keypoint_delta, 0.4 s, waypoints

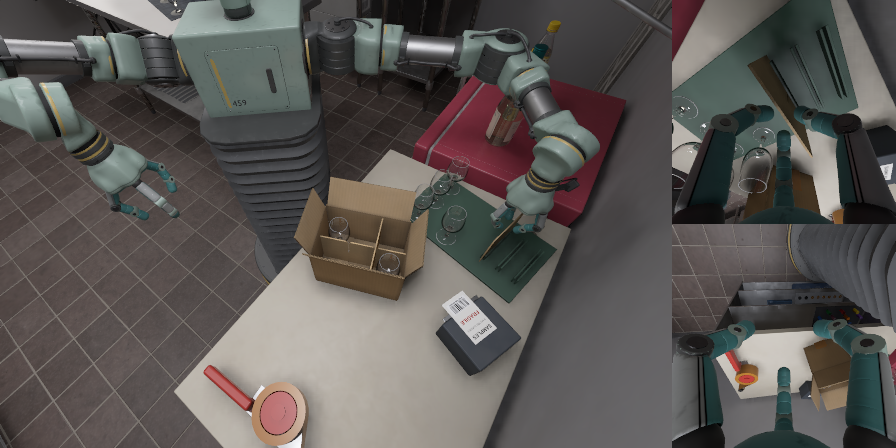R -401 494 390, 21 98 -1, 90 -19 40, 75, tips 0 -45 146, 40 23 146, -39 23 146. L 382 640 409, 0 100 0, 65 0 -76, 28, tips 0 22 146, 19 -11 147, -19 -11 146. Base. Camera 754, -5 83 55, 100 6 0

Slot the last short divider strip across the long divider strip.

R500500500495501498503499502i500500500m500500500 L500508500498501502504501496t500498500i498501500m501501500 B500500500
